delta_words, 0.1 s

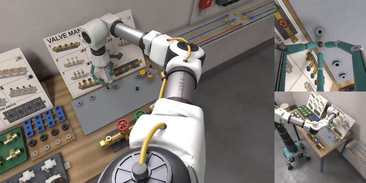R -171 717 577, 0 100 0, -46 0 -89, 25, tips 0 -19 199, 16 10 199, -16 10 199. Base. Camera 769, -3 81 59, 100 3 0

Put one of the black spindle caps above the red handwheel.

R left 1 down 7 open 1t500500500i500500500m499500500 B500500500
